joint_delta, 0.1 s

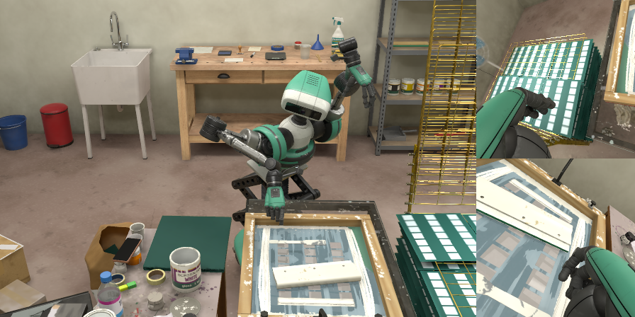R joints 49 125 -32 123 -99 54 -105, 473 -484 96, 9 5 -99, 70 -71 3, 35, tips 16 10 116, 16 76 108, 6 44 74, -10 40 66, -21 39 59. L joints 168 -3 -86 38 109 -115 47, 454 -35 480, -16 0 -99, -99 0 16, 96, tips 15 12 123, 21 -106 124, 4 -106 125, -13 -107 122, -28 -104 102. Torso joints 98. Camera 1598 -1692 1178, -67 59 -44, 67 74 -2

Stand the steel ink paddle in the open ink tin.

R484488468515442473546492t500506493i500497499m500499500r500500500l500500500 L500500500500500500500500
